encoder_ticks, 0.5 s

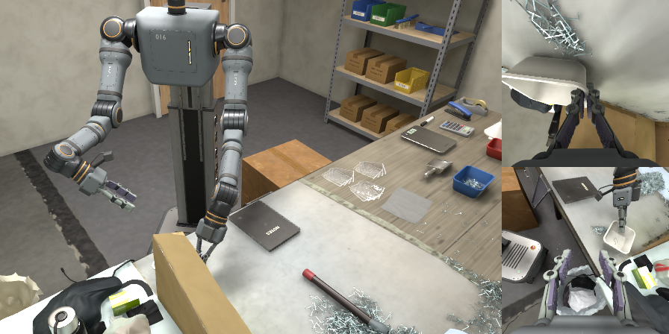R joints 34 1 65 50 -101 79, 573 -50 169, -8 75 -66, 95 26 18, 50. L joints 34 3 49 26 -53 -23, 699 178 44, 52 -30 -80, 26 95 -18, 2. Torso joints 753. Camera 1468 377 930, -83 -6 -56, -9 100 3
2440,2054,2787,2618,904,2949,50,2435,2083,2611,2338,1442,1790,2,753

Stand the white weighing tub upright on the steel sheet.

2440,2054,2788,2618,904,2949,50,2434,2082,2614,2337,1439,1792,26,753
